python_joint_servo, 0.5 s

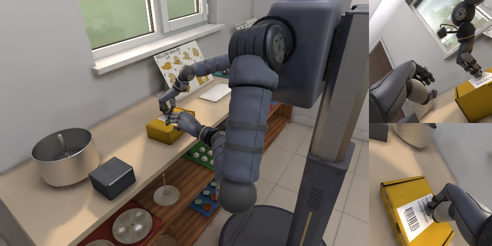R joints 56 17 -78 81 41 -52 29, 569 37 868, 0 0 -100, 77 64 -1, 0, tips 13 42 124, 21 47 124, 4 50 124, -13 51 121, -27 53 110. L joints -13 34 -48 114 85 59 -72, 426 156 925, 88 5 -47, -47 -3 -88, 17, tips 14 -31 124, 21 -63 125, 4 -63 125, -12 -63 121, -27 -65 109. Torso joints 775. Base. Camera -154 756 1433, 56 -64 -52, -78 -62 -8
right.servo_j([0.976, 0.303, -1.370, 1.421, 0.716, -0.911, 0.504])
right.gripper.move(0.000)
right.move_thumb(0.013, 0.042, 0.124)
right.move_index(0.021, 0.047, 0.124)
right.move_middle(0.004, 0.050, 0.124)
right.move_ring(-0.013, 0.051, 0.121)
right.move_little(-0.027, 0.053, 0.110)
left.servo_j([-0.229, 0.592, -0.832, 1.995, 1.480, 1.038, -1.265])
left.gripper.move(0.017)
left.move_thumb(0.014, -0.031, 0.124)
left.move_index(0.021, -0.063, 0.125)
left.move_middle(0.004, -0.063, 0.125)
left.move_ring(-0.012, -0.063, 0.121)
left.move_little(-0.027, -0.065, 0.109)
torso.move(0.775)
base.move(0.000, 0.000, 0.000)

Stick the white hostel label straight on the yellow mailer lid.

right.servo_j([0.930, 0.358, -1.368, 1.582, 0.631, -0.976, 0.597])
right.move_thumb(0.016, 0.051, 0.121)
right.move_index(0.021, 0.044, 0.123)
right.move_middle(0.004, 0.048, 0.124)
right.move_little(-0.027, 0.054, 0.110)
left.servo_j([-0.227, 0.593, -0.831, 1.991, 1.480, 1.037, -1.262])
left.gripper.move(0.018)
